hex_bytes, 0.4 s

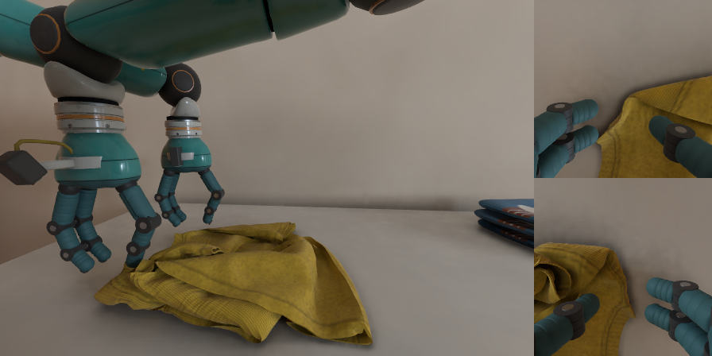R -189 133 248, 3 100 1, -99 3 11, 36, tips 0 -27 145, 12 26 146, -12 25 146. L -142 132 396, 3 100 4, 99 -3 -11, 40, tips 0 29 145, 12 -28 147, -12 -27 147. Base. Head 6 9. Camera 977, 0 15 99, 100 0 0

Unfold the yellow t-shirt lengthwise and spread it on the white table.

7EC80E83C7B78027FEB228008008008008008008008008007F67E18368567D27E7B288007EA80680081080180081A7FB800800800800800
